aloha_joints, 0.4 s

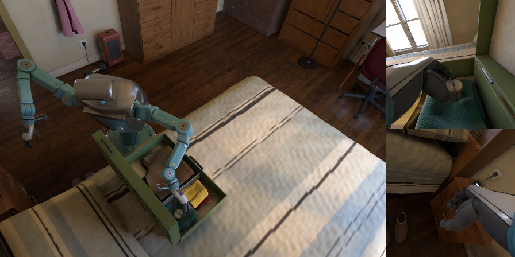R joints 57 120 -32 141 83 -44 46, 472 -376 90, -6 0 -100, 100 0 -6, 36, tips 15 21 124, 21 72 125, 4 72 125. L joints 146 73 -132 90 37 -55 124, 709 591 81, 57 3 -82, -25 -95 -21, 41, tips 15 -18 125, 21 -71 125, 4 -76 125. Torso joints 7. Base. Camera 1150 653 1409, -61 -6 -79, -19 98 7
[2.556, 1.282, -2.304, 1.575, 0.649, -0.956, 2.169, 0.42, 0.015, -0.018, 0.125, 0.021, -0.071, 0.125, 0.004, -0.076, 0.125, 0.994, 2.098, -0.558, 2.459, 1.443, -0.771, 0.804, 0.38, 0.015, 0.021, 0.124, 0.021, 0.072, 0.125, 0.004, 0.072, 0.125, 0.007, 0.000, 0.000, 0.000]

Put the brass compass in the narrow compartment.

[2.503, 1.287, -2.263, 1.571, 0.626, -0.951, 2.182, 0.27, 0.016, -0.034, 0.122, 0.021, -0.065, 0.124, 0.004, -0.066, 0.122, 1.000, 2.103, -0.557, 2.460, 1.452, -0.770, 0.799, 0.38, 0.015, 0.020, 0.125, 0.021, 0.072, 0.125, 0.005, 0.072, 0.125, 0.006, 0.000, 0.000, 0.000]
